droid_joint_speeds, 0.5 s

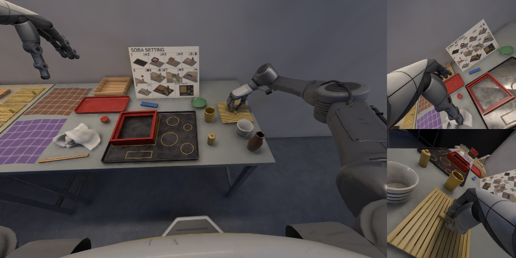R joints 71 49 -91 43 -34 70 78, 718 -278 855, 0 2 -100, -4 100 2, 9, tips 16 38 134, 25 63 136, 6 63 135, -12 63 131. L joints 55 82 -14 129 84 -98 56, 539 353 1213, 0 0 -100, -100 0 0, 104, tips 9 10 133, 25 -112 135, 6 -113 135, -11 -113 131. Torso joints 693. Base. Head -3 50. Camera 133 -4 1387, 64 -3 -77, -5 -100 0

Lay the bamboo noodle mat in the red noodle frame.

[0.04, 0.04, 0.01, 0.05, -0.01, 0.01, 0.04, 1.00, 0.000, -0.002, 0.001, 0.000, 0.000, 0.000, 0.000, 0.000, 0.000, 0.000, -0.002, 0.000, 0.00, 0.00, 0.00, 0.00, 0.00, 0.00, 0.00, 0.00, 0.000, 0.000, 0.000, 0.000, 0.000, 0.000, 0.000, 0.000, 0.000, 0.000, 0.000, 0.000, 0.000, 0.000, 0.000, 0.000, 0.00, 0.00]
